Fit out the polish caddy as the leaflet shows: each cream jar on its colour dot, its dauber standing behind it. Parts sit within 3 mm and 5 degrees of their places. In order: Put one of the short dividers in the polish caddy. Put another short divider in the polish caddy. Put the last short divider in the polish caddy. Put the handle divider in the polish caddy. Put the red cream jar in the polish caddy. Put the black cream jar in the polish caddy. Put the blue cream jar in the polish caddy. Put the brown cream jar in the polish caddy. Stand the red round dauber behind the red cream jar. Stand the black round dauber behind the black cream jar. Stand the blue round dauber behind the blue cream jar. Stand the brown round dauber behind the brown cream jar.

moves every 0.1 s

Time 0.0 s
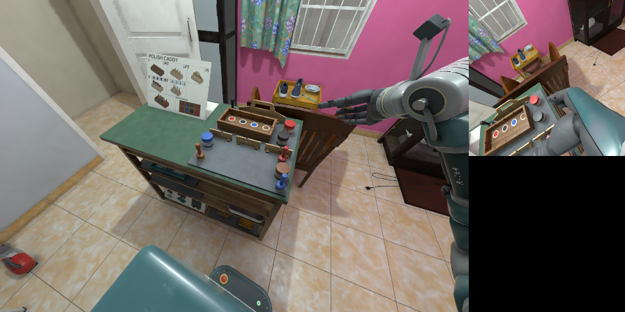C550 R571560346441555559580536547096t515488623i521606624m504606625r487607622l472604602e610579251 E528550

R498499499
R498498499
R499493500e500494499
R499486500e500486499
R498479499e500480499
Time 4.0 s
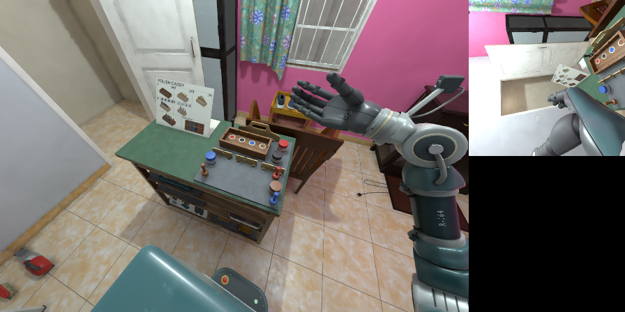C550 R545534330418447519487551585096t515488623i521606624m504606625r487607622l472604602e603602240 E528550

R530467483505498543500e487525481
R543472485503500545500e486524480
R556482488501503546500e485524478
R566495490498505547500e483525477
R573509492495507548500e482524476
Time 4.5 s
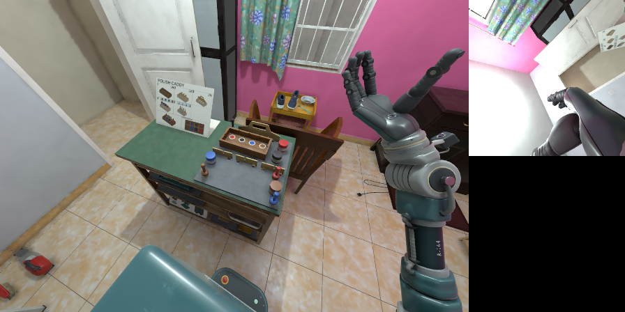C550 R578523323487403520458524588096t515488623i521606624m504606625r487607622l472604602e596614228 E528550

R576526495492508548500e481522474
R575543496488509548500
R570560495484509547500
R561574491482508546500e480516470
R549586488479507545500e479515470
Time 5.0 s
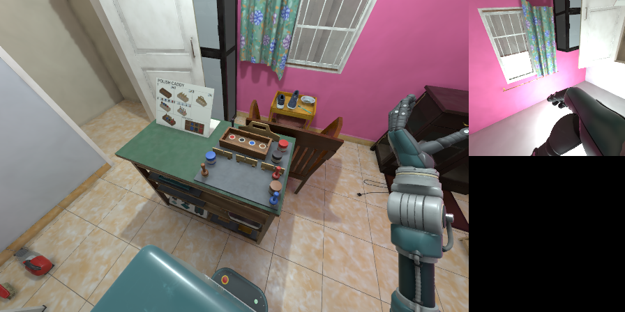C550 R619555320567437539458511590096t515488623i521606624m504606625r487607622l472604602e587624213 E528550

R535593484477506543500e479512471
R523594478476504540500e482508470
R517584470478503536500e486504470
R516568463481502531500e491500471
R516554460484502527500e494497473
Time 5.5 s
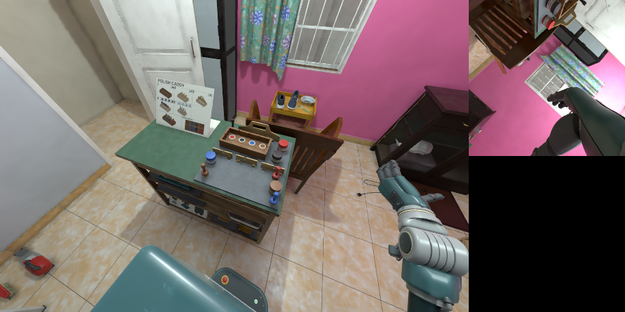C550 R632602306589509546453517587096t515488623i521606624m504606625r487607622l472604602e578627196 E528550

R512545459486501524500e496496474
R505538459488499522500e496495475
R499530460489498521500e496494476
R495523462491497519500e497493478
R492518465492496517500e497493479
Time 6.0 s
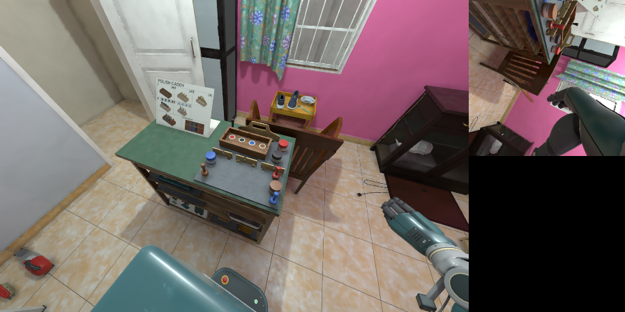C550 R633621284575551543444514581096t515488623i521606624m504606625r487607622l472604602e575624183 E528550

R490513468493496516500e498492481
R489508471495495514500e498492482
R489504473496495512500e498493484
R489501476497495511500e499493486
R489499479497495510500e500493487
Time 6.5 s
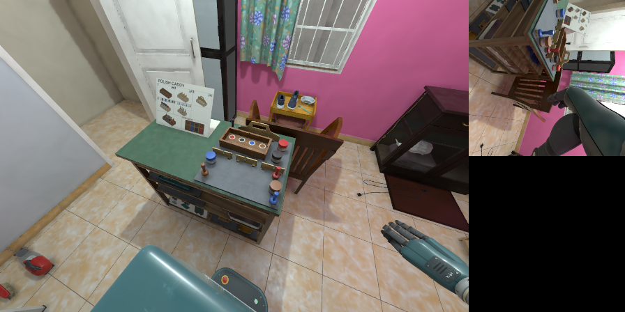C550 R627626269556570544433506574096t515488623i521606624m504606625r487607622l472604602e573621174 E528550

R489498482498495508500
R490497485499496506500
R492497488499497505500
R493498491499497504500
R495498493499498503500
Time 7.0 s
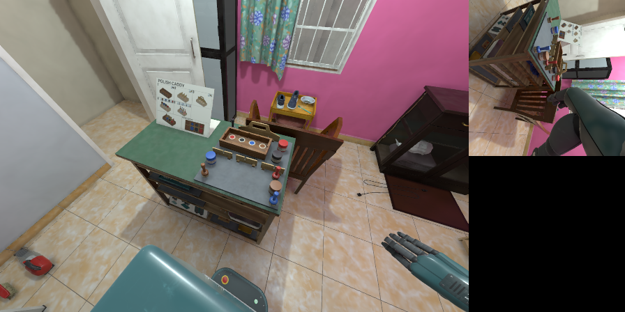C550 R622625262545576547428500569096t515488623i521606624m504606625r487607622l472604602e573618169 E528550

hold
R498499499
hold
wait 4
R498499501
hold
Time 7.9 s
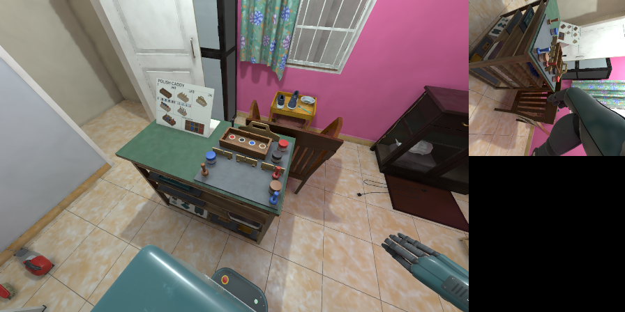C550 R621624262544577546428500569096t515488623i521606624m504606625r487607622l472604602e572618168 E528550

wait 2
E500507
E500528
E500554
E500570
E500564
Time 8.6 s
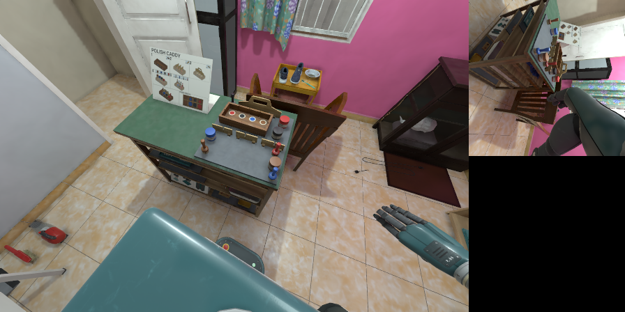C560 R622621265544577546428500569096t515488623i521606624m504606625r487607622l472604602e572614171 E528560

hold
hold
hold
hold
hold
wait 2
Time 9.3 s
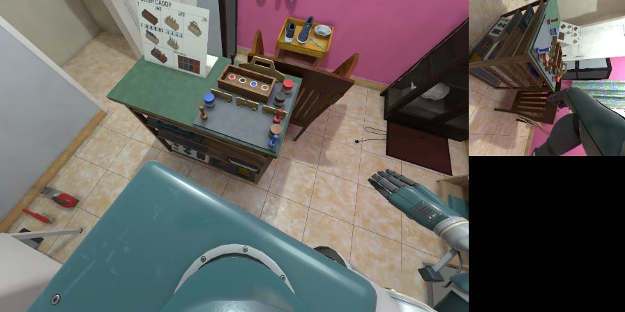C568 R622619267544577546428500569096t515488623i521606624m504606625r487607622l472604602e572612174 E528568

B501501501
B505507505
B512516512
B519525519
B525534525
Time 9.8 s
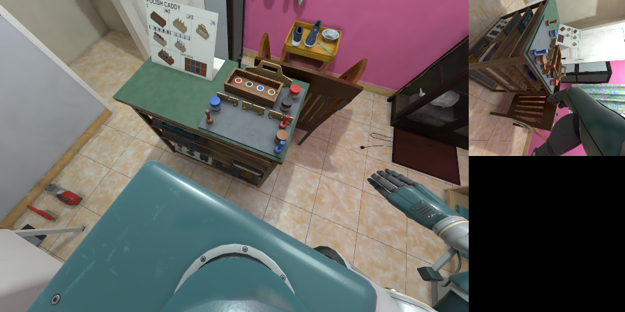C568 R621619268544577547428500569096t515488623i521606624m504606625r487607622l472604602e572612172 E528568

B529541531
B533547535
B536551538
B538553539
B538554540
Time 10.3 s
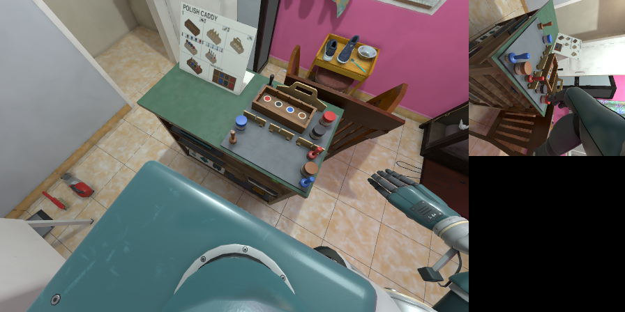C568 R621619267544577546428500569096t515488623i521606624m504606625r487607622l472604602e573612169 E528568

B537553540
B535551538
B532546534
B528540530
B524533525
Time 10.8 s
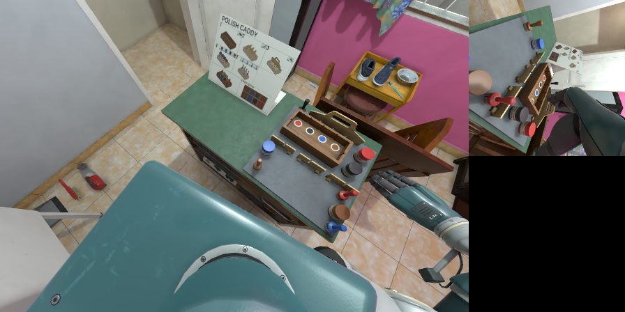C568 R622619267544577546428500569096t515488623i521606624m504606625r487607622l472604602e573612170 E528568

B518524519
B512515512
B505506505
hold
hold
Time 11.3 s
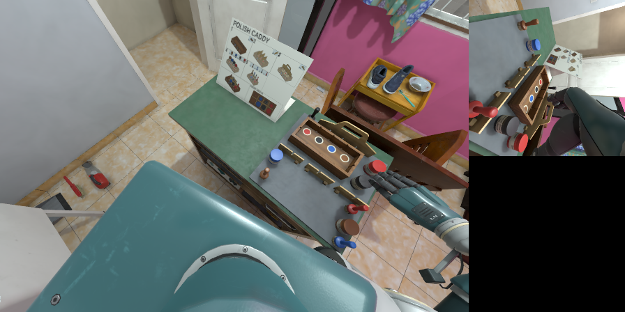C568 R622619267544577546428500569096t515488623i521606624m504606625r487607622l472604602e572612173 E528568

hold
R497499502500499500500
hold
hold
hold
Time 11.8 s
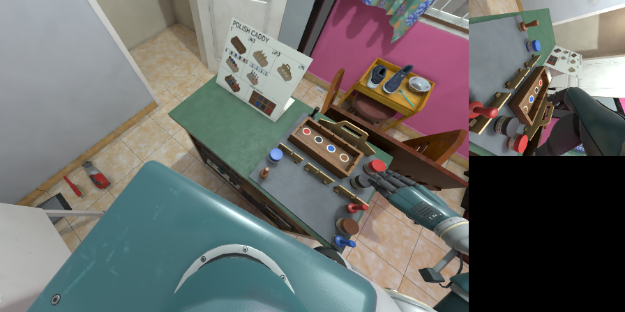C568 R621619267544577547427500569096t515488623i521606624m504606625r487607622l472604602e573612173 E528568

hold
E494498
E473493
E441485
E407476
E382469
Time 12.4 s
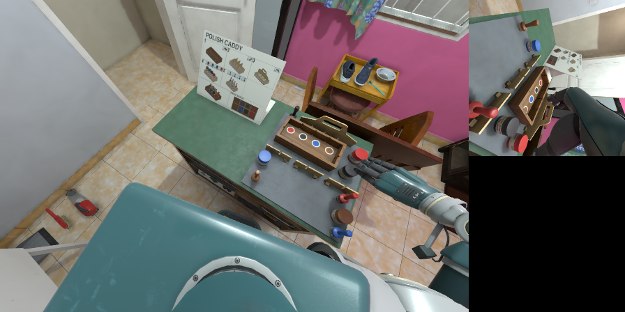C565 R613620289534577554415500553096t515488623i521606624m504606625r487607622l472604602e583613188 E517565

E370466
E374468
E393473
E425481
hold
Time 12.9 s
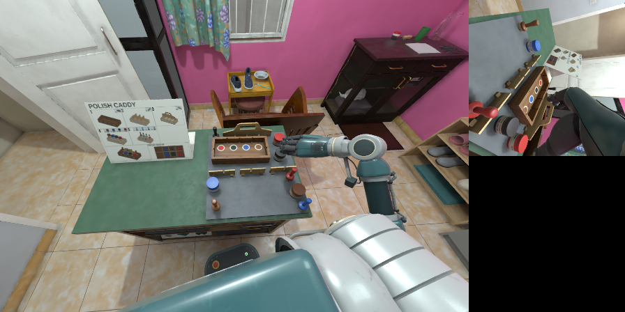C556 R560622340496577564400500494096t515488623i521606624m504606625r487607622l472604602e595615241 E481556

hold
hold
hold
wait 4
Ri501500500r500492501l500498501
Ri502500500m501500500r500462496l502480507
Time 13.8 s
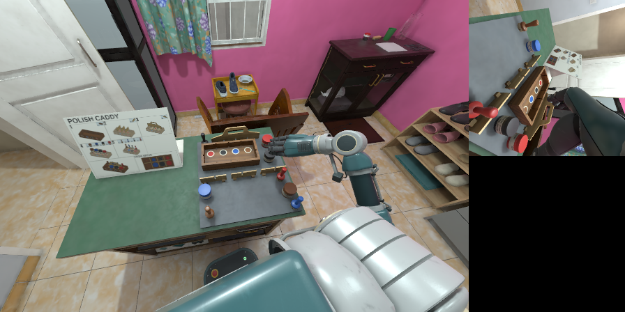C555 R553623343492577563401500488096t515488623i521606624m504606625r488605622l472604603e594616246 E478555

Ri502500500m502500500r502437471l505449498
Rr502447450l507438471
Rr502474452l505459452
Rr501496473l502487464
Rl500501483
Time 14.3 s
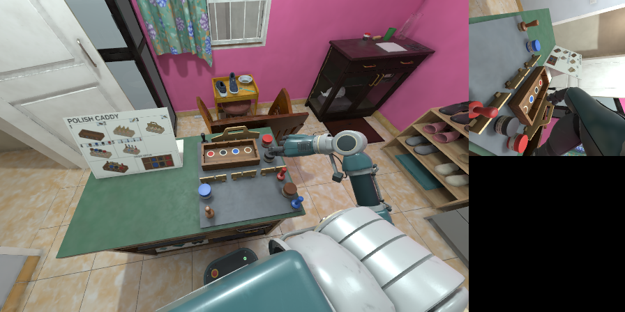C555 R553623343492577563401500488096t515488623i523606624m506606625r490540569l479538565e594616246 E478555

hold
R494499499499497499500t500505501i501491501m500494500r500500499l501500497
R485499498498492497500t500511501i501486501m500489500
R477499497496488495500t500512501i500486500m500488500
R471499496495485494500t500513500i500489500m500488500l500500499
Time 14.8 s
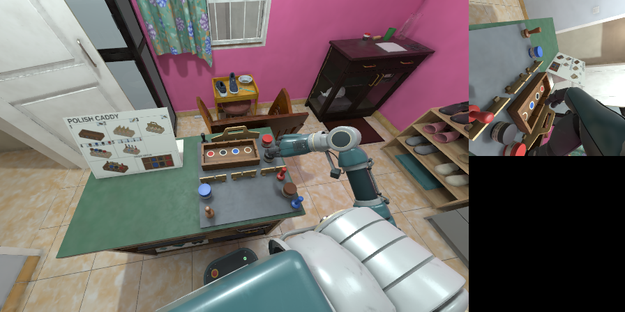C555 R547623343489579560403503477081t515498624i524592625m506596625r490540566l479539560e597613252 E478555

R469499496495484494500t500512500i500488500m500488500
R469499496494483494500t500513500i500487500m500488500
R469499495494483494500t500513500i500488500m500488500
R469499495495483494500t500511500i500488500m500488500
R468499495495483494500t500510500i500488500m500488500
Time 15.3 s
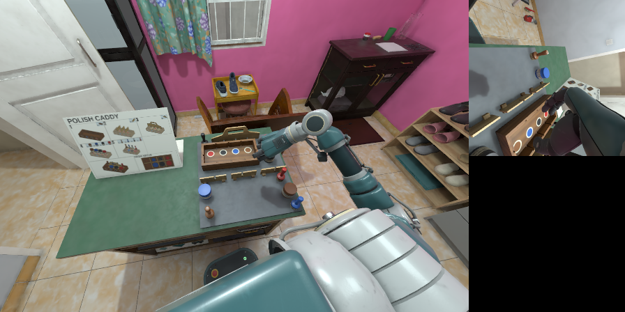C555 R531623340482587547415510448044t515517624i524573625m506577625r490540566l479539560e600606271 E478555

R468499496494484494500t500509500i500495500m500488500e487494540
R469499496494484494500t500509500i500495500m500495500e480498538
R469500495494483494500t500503500i500497500m500495500e476500536
R470502495495483494500t500504500m501496500e472502534
R471504495495483494500t500503499i500498499m500497499e471501531
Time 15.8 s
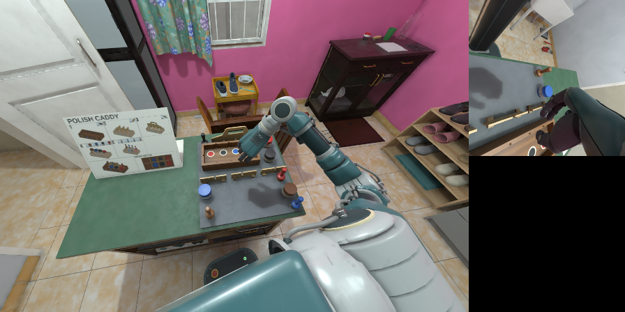C555 R514623338481593531437513423024t515526624i524564625m506565626r490540566l479539560e589604292 E478555

R472507496494483494500t501516496i499492498m500493497r500501498l500501498e475494530
R474511496494483494500t500502500i500499500m500499500r500500499l500501500e479488530
R476515496495483494500t501509498i499496499m500495499r500500498l500500499e480487528
R478518497495484494500t499494502i500504501m500503502r500500501l500500501e479488525
R479520497494484494500e476489523
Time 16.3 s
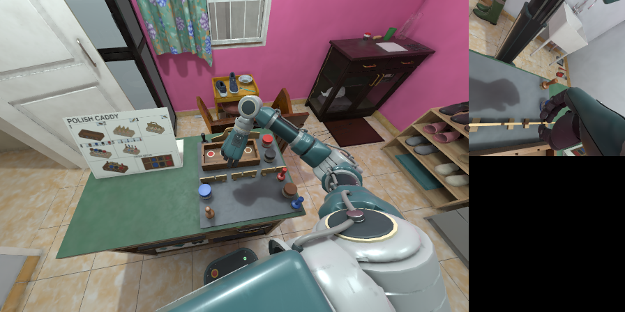C555 R501631336485598515466509406009t516536623i523560624m506560624r490540565l478539559e576599307 E478555

R480523497494484494500e474490522
R481525497495483494500m500501500e472490521
R481525497495483494500e469490519
R481524497495484494500e465491517
R481525497495484494500e462493514
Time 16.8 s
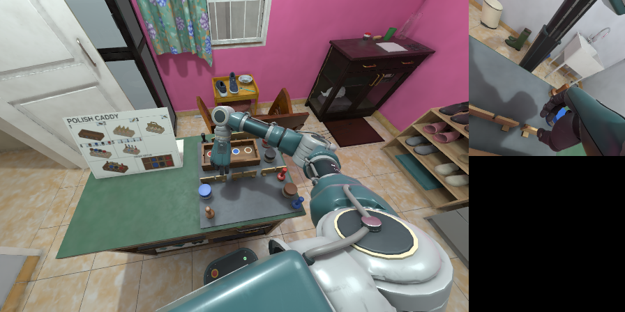C555 R491644334494600501497501400018t515530624i523563625m506564625r490540566l478540559e560594318 E478555

R483522497495485495500e463494512
R487517498496488496500e469493509
R492511498498492497500e479494506
hold
R499500498
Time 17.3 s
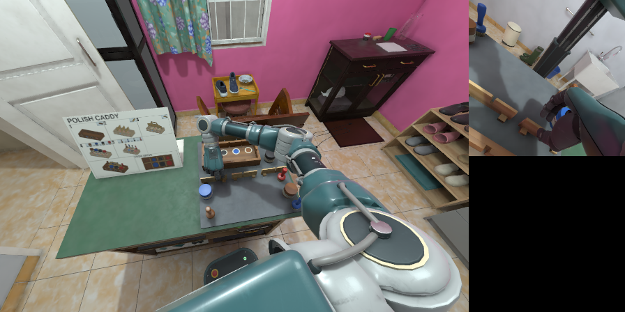C555 R486652333501600494516494402018t515530624i523563625m506564625r490540566l478540559e547591322 E478555

hold
hold
R497505499
R496510499
R497515498
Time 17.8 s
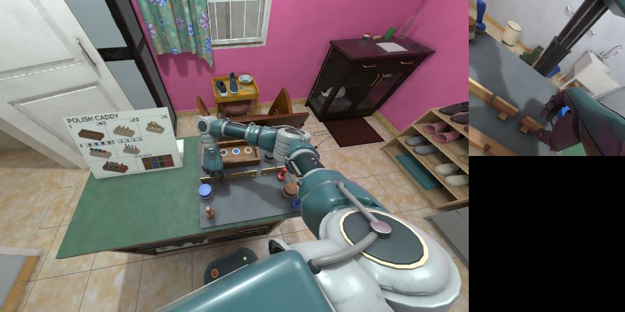C555 R485654333501600494516494401018t515530624i523563625m506564625r490540566l478540559e545592322 E478555

R499516498
R500513499
R500508499
hold
hold
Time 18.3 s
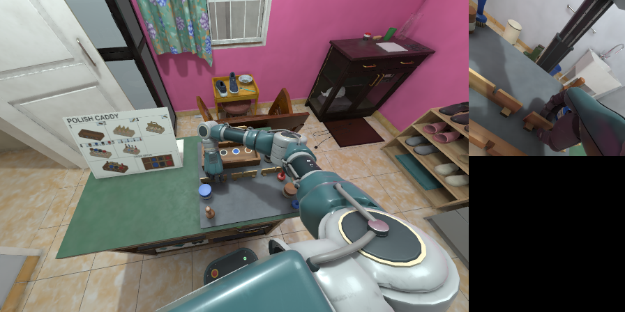C555 R485660333501600494516494401018t515530624i523563625m506564625r490540566l478540559e543594321 E478555

hold
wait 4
Rt500506500i500496500m500495500
hold
Ri500495500m500495500
Rt500505500i500495500m500495500
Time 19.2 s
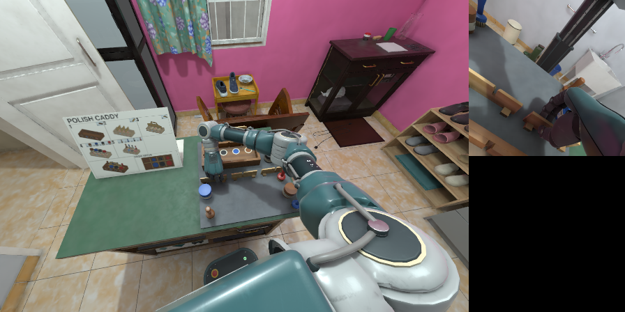C555 R485660333501600494516494401008t515536624i523559625m506558625r490540566l478540559e543594321 E478555

Rt500505500i500495500m500495500
Rt500505500i500495500m500495500
Rt500500499i500495500m500499500
Rt501504498i500499499m500498498
Rt501509497i499498499m500496498r500500498l501500499
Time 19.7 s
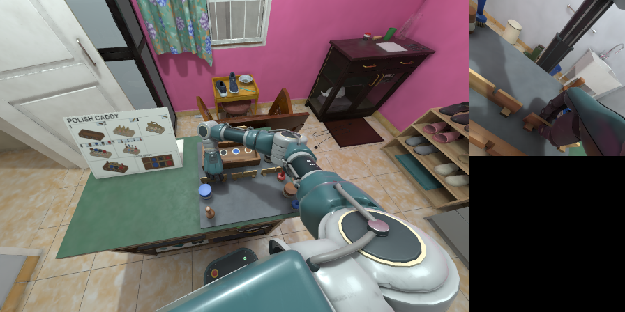C555 R485660333501600494516494401002t515537624i524555626m506555625r490540566l478540559e543594321 E478555

R500500498t501514496i499497498m500495498r500500497l501500497
R500495498i499495498
R500486499m499494497r500500497l501500497
R499481499501504500500i499494498r500500497
R499483499501511500500l500500498
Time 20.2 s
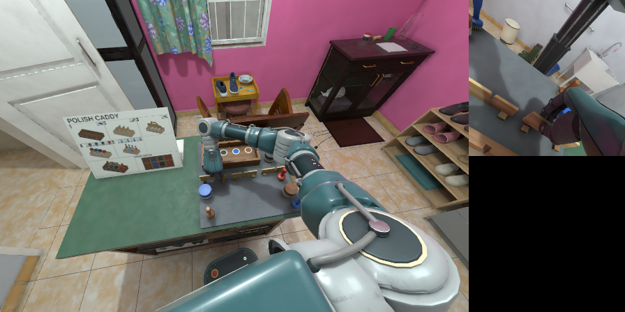C555 R485655333501600495512495401001t515540624i524555625m506555626r490540561l479540555e546593321 E478555

R500485499500516501500r500500497l500500498
R500485498500518501500
R500485499500518501500r500501497l500501498
R500486500501518501500e518495499
R499487502501518501500
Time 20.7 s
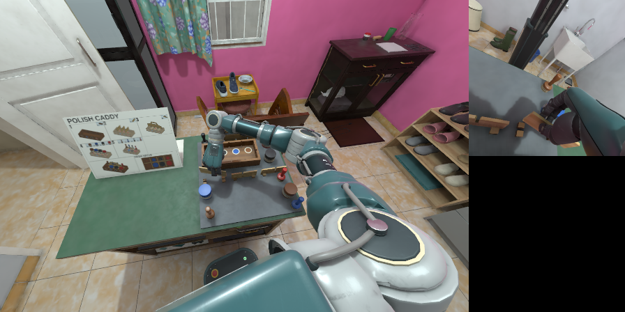C555 R485647334498600496479496402001t515540624i524555625m506555625r490541558l479541553e555592320 E478555

R499488503500518501500r500501498l500501498
R499490504500518501500
R499492506501518500500
R498493507501518500500r499502499
R498494508501518501500
